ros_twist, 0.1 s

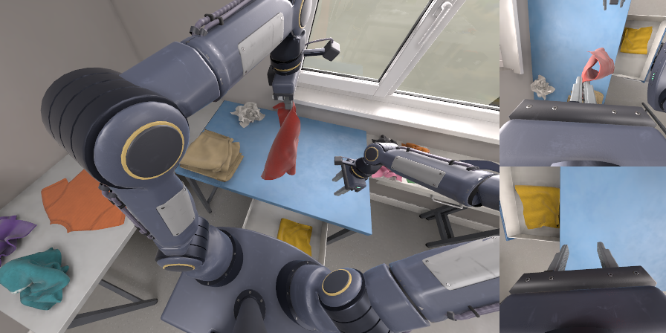R 451 -218 941, -3 17 -99, 99 17 0, 55. L 473 46 1257, 26 -17 -95, -97 -4 -26, 2. Base. Camera 40 21 1555, 53 18 -83, 32 -95 0

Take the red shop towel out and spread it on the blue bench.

right_twist: {linear: {x: 0.000, y: 0.000, z: 0.000}, angular: {x: 0.00, y: 0.00, z: 0.00}}
right_gripper: {position: 0.055}
left_twist: {linear: {x: 0.000, y: 0.000, z: 0.000}, angular: {x: 0.00, y: 0.00, z: 0.00}}
left_gripper: {position: 0.000}
cmd_vel: {linear: {x: 0.000, y: 0.000}, angular: {z: 0.00}}
